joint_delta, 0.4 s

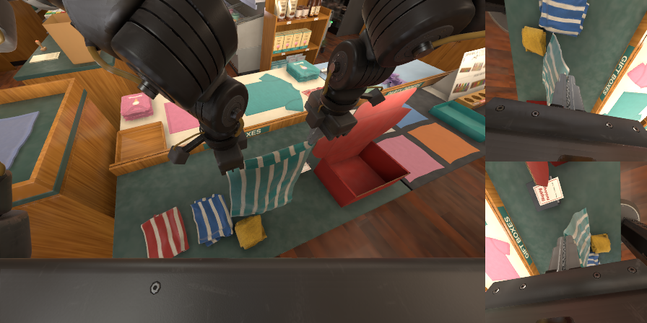R joints 132 28 -113 130 -68 18 80, 438 -195 1174, 15 -2 -99, -93 -34 -13, 2. L joints 126 4 -95 132 -68 18 150, 355 36 1165, 15 -2 -99, 93 34 14, 3. Torso joints 817. Base. Head 0 54. Camera 125 0 1503, 58 0 -81, 0 -100 0

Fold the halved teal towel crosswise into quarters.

R499500500500500499500502 L499501499499500499498502 B500500500 E500500
